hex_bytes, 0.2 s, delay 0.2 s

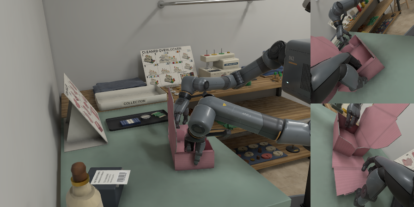R 92 558 1226, -7 100 -4, -60 -8 -80, 34, tips 17 11 111, 27 79 111, 6 44 75, -13 40 67. L 119 542 887, -10 99 -4, 3 -4 -100, 3, tips 18 -36 122, 24 -56 122, 6 -56 122, -14 -43 56. Base. Camera 581, -2 33 94, 100 5 0

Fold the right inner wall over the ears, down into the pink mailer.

86E8977767F37FB83AB49800800800800800800800800800800800800800800800800800800FFD800800800800800800800800800800800800800800800
